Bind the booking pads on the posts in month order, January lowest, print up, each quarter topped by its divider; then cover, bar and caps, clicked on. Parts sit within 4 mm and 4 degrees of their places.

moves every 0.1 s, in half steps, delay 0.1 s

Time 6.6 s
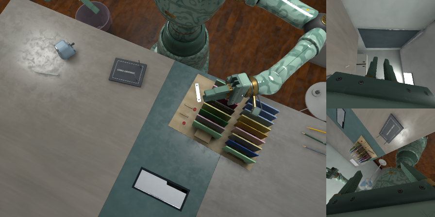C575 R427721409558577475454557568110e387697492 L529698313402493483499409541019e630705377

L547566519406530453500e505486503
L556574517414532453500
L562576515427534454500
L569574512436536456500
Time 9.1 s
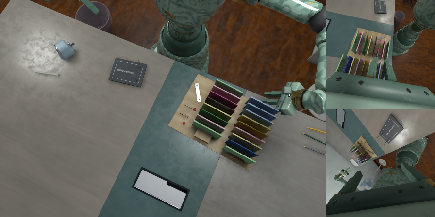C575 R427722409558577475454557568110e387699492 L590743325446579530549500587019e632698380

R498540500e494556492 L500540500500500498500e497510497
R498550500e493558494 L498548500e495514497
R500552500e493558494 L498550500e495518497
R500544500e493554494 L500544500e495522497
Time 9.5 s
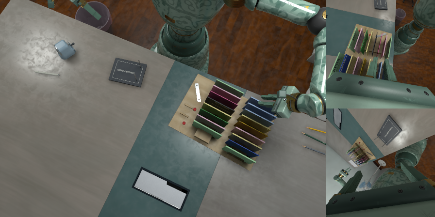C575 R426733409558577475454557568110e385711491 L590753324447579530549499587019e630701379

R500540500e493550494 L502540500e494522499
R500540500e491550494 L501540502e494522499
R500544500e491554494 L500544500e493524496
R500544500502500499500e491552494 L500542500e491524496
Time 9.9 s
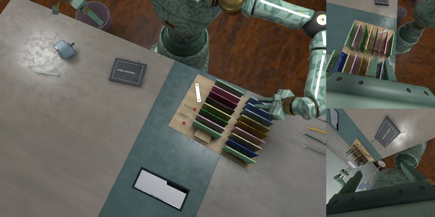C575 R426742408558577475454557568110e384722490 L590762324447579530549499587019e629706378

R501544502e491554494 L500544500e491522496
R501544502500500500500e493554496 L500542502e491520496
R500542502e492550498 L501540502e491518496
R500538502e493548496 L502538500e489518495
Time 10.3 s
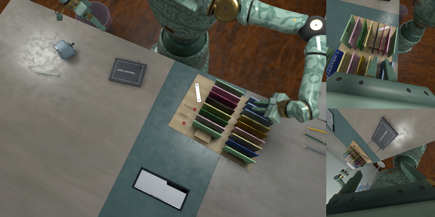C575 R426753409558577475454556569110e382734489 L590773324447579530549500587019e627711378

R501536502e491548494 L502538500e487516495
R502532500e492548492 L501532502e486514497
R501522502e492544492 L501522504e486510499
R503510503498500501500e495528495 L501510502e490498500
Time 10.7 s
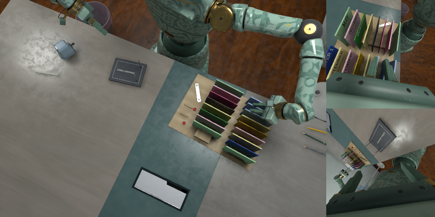C575 R426759409559577475454556569110e380744488 L590779325447579530549499587019e624714377

Le494494499
R501500502
hold
hold
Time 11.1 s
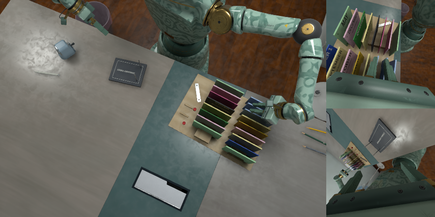C575 R427759409558577475454557568110e380745488 L590779325446579530549500587019e624713377

hold
Le505512503
Le512528509
L500500500500500502500e516538510
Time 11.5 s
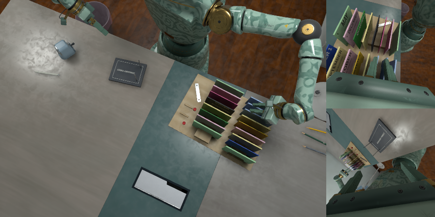C575 R427759409558577475454557568110e380745488 L590779325447579530548500587019e625716378

Le514540509
L500500502e512538509
Le510538509
Le508536502
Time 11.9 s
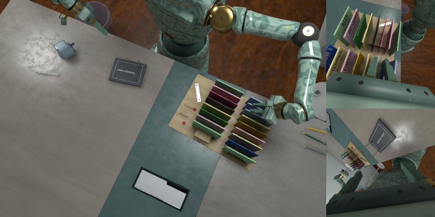C575 R427759409558577475454557568110e380745488 L590779325446579530549500587019e628724379

Le507536506
Le505536503
Le504538501
Le502534500
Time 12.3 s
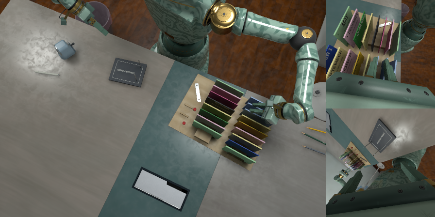C575 R427759409558577475454557568110e380745488 L590779325446579530549500587019e629732380

Le501534502
Le500528498
L500498500
hold
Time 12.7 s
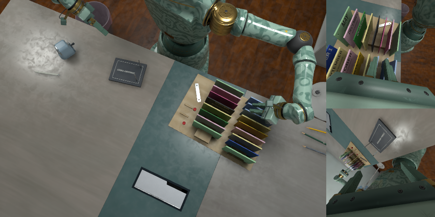C575 R427759409558577475454557568110e380745488 L590779325446579530549500587019e629737380

hold
hold
hold
L497522497
L494546492498502500500
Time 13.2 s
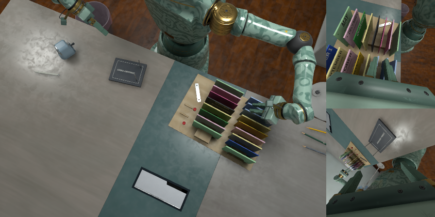C575 R427759409558577475454557568110e380745488 L590781324446579530549500587019e629737380

L496554493
L499550498
L500536500
L500520500e499510498
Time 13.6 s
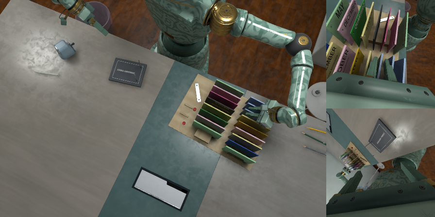C575 R427759409558577475454557568110e380745488 L589791323446579530549501587019e628738378

L500508500
hold
hold
L501498502500500500481
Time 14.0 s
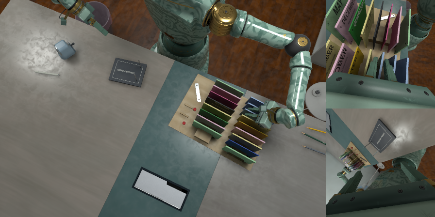C575 R427759409558577475454557568110e380745487 L589792323446579530549501587019e628740378

hold
hold
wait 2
L500500500
hold
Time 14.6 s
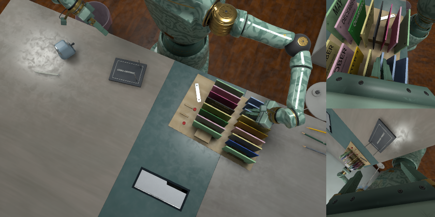C575 R427759409558577475454557568110e380746487 L589792323446579530549501587004e628740378

hold
L500470500
L500436500
R500498502 L500410502
L498398501e499486496
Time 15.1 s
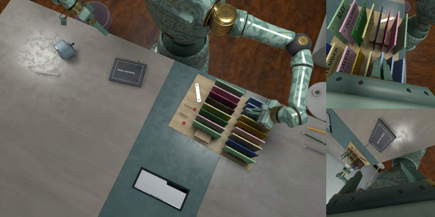C575 R427759409558577475454557568110e380746487 L589784323447579530549501587004e628737379

L484398507506500499500e496488491
L464406512511500498500e492488480
L435436524517500496500e489496475
L410464532524498493500
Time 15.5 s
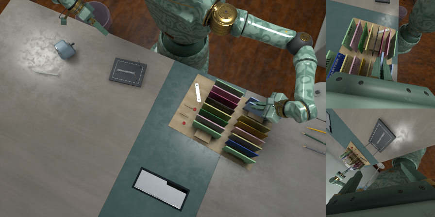C575 R427759409558577475454557568110e380745488 L584763325448579533549496587004e627735375

L399488536529498492500
L397500537529498492500
L398508540528498494500
L398512540527496492500
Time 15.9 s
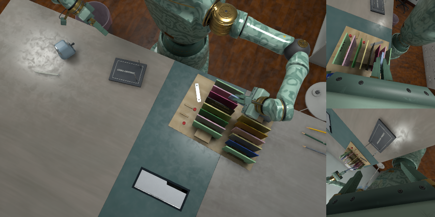C575 R427759409558577475454557568110e380745488 L563761333452574548547475585004e623736367

L397512537527496492500
L397512537529496492500
L397512537529496492500
L397512537527496492500
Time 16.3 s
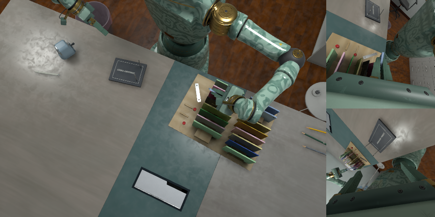C575 R427759409558577475454557568110e380745488 L541764341456566562543455578004e615736356

L397512537527496492500
L399512538529496492500e441500445
L397512535529496492500
L397510535527496492500
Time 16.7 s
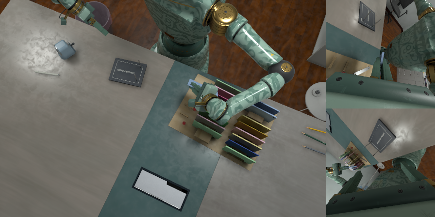C575 R427759409558577475454557568110e380745488 L519766349459555573538438568004e602737344

L397512537527496492500
L397512535527496492500
L397512535529494492500e415520461
L397512535529494492500e411520467
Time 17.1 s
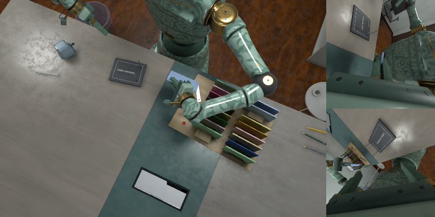C575 R427759409558577475454557568110e380745488 L497768357462542582533423555004e584741334

L395512535527496492500
L393512535527496492500
L395510535527494492500
L397510535527494490500
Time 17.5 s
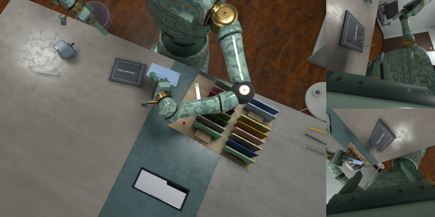C575 R427759409558577475454557568110e380745488 L475771364462527589527412538004e563747330

L400512532527496492500
L402512532527496492500
L406514531525494491500e412532516
L411516528523494491500
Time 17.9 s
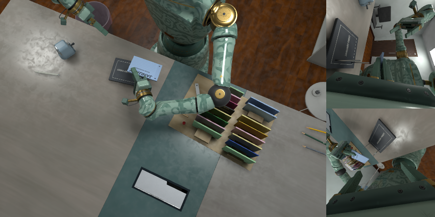C575 R427759409558577475454557568110e380745488 L454773371462512592520404520004e543755332

L420518526520496492500
L429522522518496494500
L444526518515496495500
L458530513511498496500
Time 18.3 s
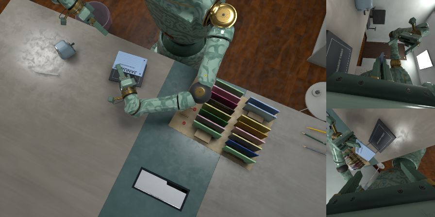C575 R427759409558577475454557568110e380745488 L438777376461500592515401506004e528762338

L475524509507498497500
L486518505
L496512501
L500506502
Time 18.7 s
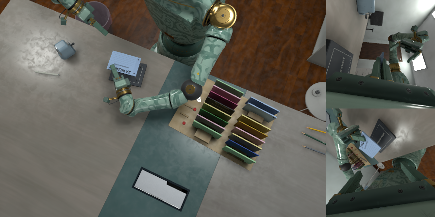C575 R427759409558577475454557568110e380745488 L433781377460496592514401502004e523765341

hold
hold
L505494505502502499500
L506492508505502497500
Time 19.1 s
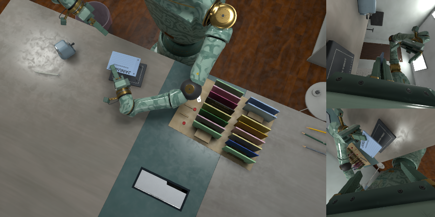C575 R427759409558577475454557568110e380745488 L433781378460496592513401501004e523765341

L505496505505502497500
L503504503
L501512502
L501516502
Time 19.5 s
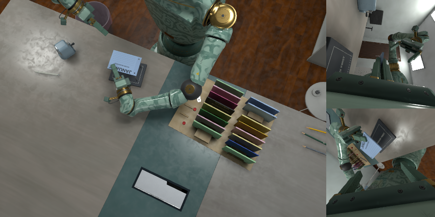C575 R427759409558577475454557568110e380745488 L433783379461495592512401499004e523766342

L502516500
L500512500
L501508502
hold
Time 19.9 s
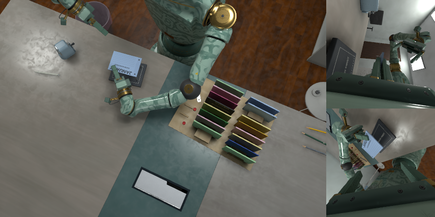C575 R427759409558577475454557568110e380745488 L433785379461495592512401499004e523767343

L502502500
hold
hold
hold
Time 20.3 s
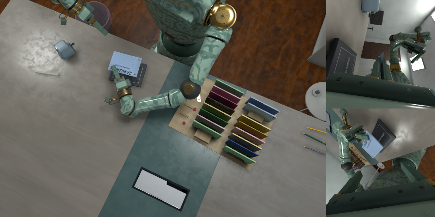C575 R427759409558577475454557568110e380745488 L433786379461495592512401499004e522767343

L502504500
L502508500
L502506500
L502502500
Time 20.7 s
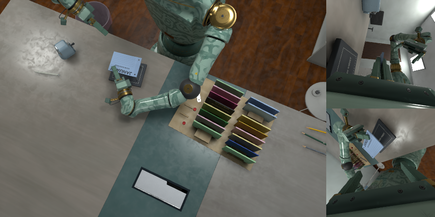C575 R427759409558577475454557568110e380745488 L433787378460495592512401499004e522768343

hold
hold
L500496500
L498494500
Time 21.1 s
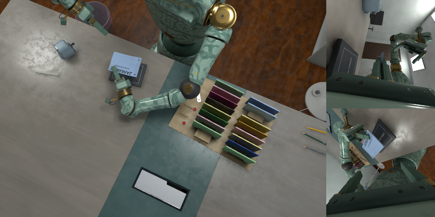C575 R427759409558577475454557568110e380745488 L433787378461495592512401499004e522768343

L498494501
hold
hold
L500516500
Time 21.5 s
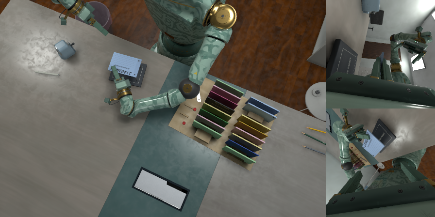C575 R427759409558577475454557568110e380745488 L433787378461495592512401499004e521768343

L502536500
L502542500
L501536502500500500540
L501520502500500500540
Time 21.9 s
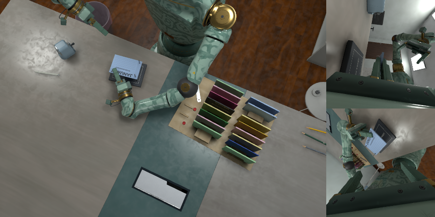C575 R427759409558577475454557568110e380745488 L433795378461494592512401499009e519771347

L500506500500500500540
L500500500500500500535
hold
hold
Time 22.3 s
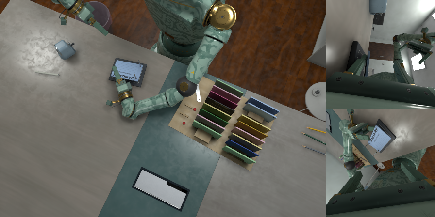C575 R427759409558577475454557568110e380745488 L433796378461494592512401499075e519772347

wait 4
L501498502
hold
hold
hold
L508498481
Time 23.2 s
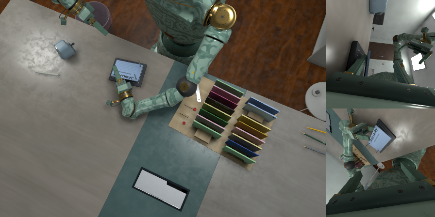C575 R427759409558577475454557568110e380745488 L433796379461494592512401499075e519772347

L517500463
L522502452
L526498451
L541478464
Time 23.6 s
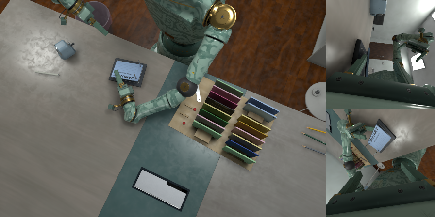C575 R427759409558577475454557568110e380745488 L436796370461494592512401499075e520770346

L557460483e573474451
L567462505
L566476524
L545496525
